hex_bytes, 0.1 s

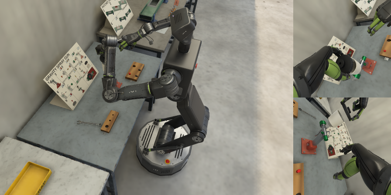R -92 1020 1313, -42 90 14, -79 -28 -54, 83, tips 15 -3 124, 23 96 126, 6 96 125, -10 40 66, -21 39 60. L -210 927 1094, -1 100 0, 60 1 -80, 72, tips 15 -4 125, 24 -91 126, 6 -92 125, -11 -43 56, -22 -42 51. Base. Camera 2042, 4 77 64, 100 -6 0

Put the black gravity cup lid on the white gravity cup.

8038057FF800800800225800800800800800800800800800800800800800800800804802827800800800669800800800800800800800800800800800800800800800800800800
